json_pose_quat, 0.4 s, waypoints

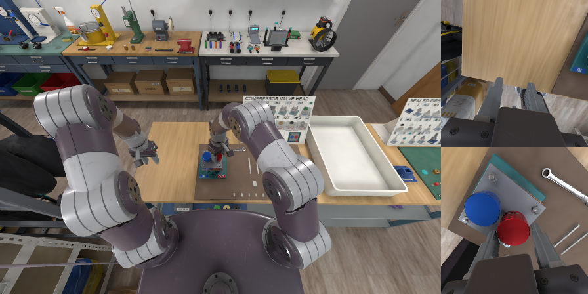R 453 12 152, -1 0 -100, 73 -69 -1, 54. L 388 320 216, 2 0 -100, 4 -100 0, 37. Base. Head 0 55. Camera 15 2 861, 57 0 -82, 0 -100 0
{"right": {"position": [0.453, 0.012, 0.152], "rotation": [0.002, -0.918, -0.397, 0.005], "gripper": 0.054}, "left": {"position": [0.388, 0.320, 0.216], "rotation": [0.002, 1.000, 0.020, 0.008], "gripper": 0.037}, "base": [0.000, 0.000, 0.000], "head": [0.002, 0.960]}

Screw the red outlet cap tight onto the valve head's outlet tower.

{"right": {"position": [0.459, 0.009, 0.151], "rotation": [0.003, -0.704, -0.710, 0.002]}, "left": {"rotation": [0.001, 1.000, 0.020, 0.008]}, "head": [0.000, 0.960]}
